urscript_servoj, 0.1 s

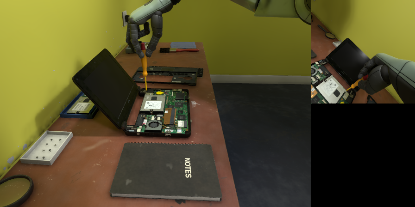R joints -48 18 89 32 -80 -53, 371 505 169, 1 8 -100, -21 97 8, 3, tips 19 46 148, 30 67 150, 7 69 150, -14 52 67. Torso joints 736. Camera -289 379 359, 86 13 -49, 13 -99 -4
servoj([-0.8391, 0.3129, 1.5571, 0.5572, -1.4035, -0.9188])
rq_move(248)
set_thumb([0.019, 0.046, 0.148])
set_index([0.030, 0.067, 0.150])
set_middle([0.007, 0.069, 0.150])
set_ring([-0.014, 0.052, 0.067])
set_torso([0.736])

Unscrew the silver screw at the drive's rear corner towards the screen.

servoj([-0.8902, 0.2444, 1.6566, 0.3947, -1.2947, -0.6453])
rq_move(255)
set_thumb([0.019, 0.061, 0.142])
set_index([0.028, 0.057, 0.147])
set_middle([0.007, 0.060, 0.146])
set_ring([-0.014, 0.051, 0.068])
